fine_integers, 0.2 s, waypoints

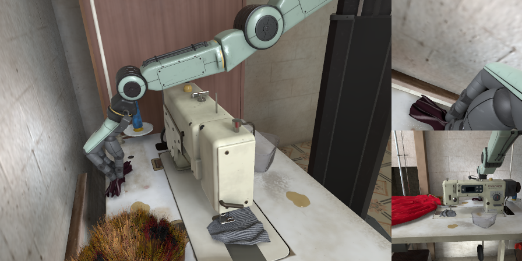R 590 -573 27, -9 14 -99, 47 -86 -17, 0, tips 19 43 150, 27 59 150, 5 59 149, -16 58 146. Camera 1022 -60 449, -78 -44 -44, -47 88 -5
59046,-57290,2684,-28880,-7403,735,0,1914,4290,14960,2719,5871,14952,513,5873,14892,-1601,5837,14573

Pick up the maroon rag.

59332,-56575,4563,-28226,-8001,952,0,2123,6113,14400,2644,5011,14609,536,5662,14789,-1601,5828,14573
